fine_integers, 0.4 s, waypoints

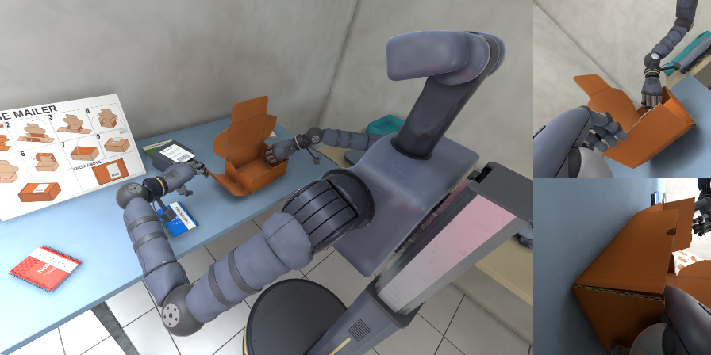R 554 -136 31, 69 5 -72, -11 99 -3, 7, tips 13 36 123, 21 58 124, 5 58 124, -12 57 121, -27 57 109. L 493 249 114, 25 -60 -76, -11 76 -64, 61, tips 15 -9 124, 21 -84 126, 4 -85 125, -12 -85 122, -28 -88 109. Base. Camera -71 521 703, 52 -55 -65, -62 -77 15
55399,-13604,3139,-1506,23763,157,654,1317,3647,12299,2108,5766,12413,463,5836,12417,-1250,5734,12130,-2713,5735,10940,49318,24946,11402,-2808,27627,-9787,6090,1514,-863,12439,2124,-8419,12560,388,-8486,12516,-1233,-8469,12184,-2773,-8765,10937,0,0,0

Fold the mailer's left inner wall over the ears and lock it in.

55585,-13857,1821,-1615,23556,251,0,1579,4399,12081,2088,5488,12323,419,5747,12381,-1243,5682,12113,-2719,5728,10941,49916,23972,7035,-3257,26455,-10473,6059,1523,-840,12421,2121,-8392,12553,383,-8508,12519,-1229,-8487,12183,-2761,-8763,10938,-1,0,-6
